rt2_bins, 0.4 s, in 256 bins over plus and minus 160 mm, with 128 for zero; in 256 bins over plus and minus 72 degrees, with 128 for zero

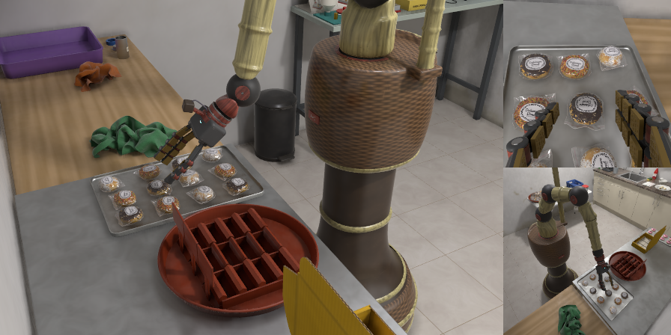R 700 114 78, 68 -19 -70, -11 -98 16, 73. Base. Camera 980 1226 778, -36 -77 -53, -90 43 -1

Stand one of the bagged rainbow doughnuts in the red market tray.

0 137 125 100 128 128 128 113 128 128 128
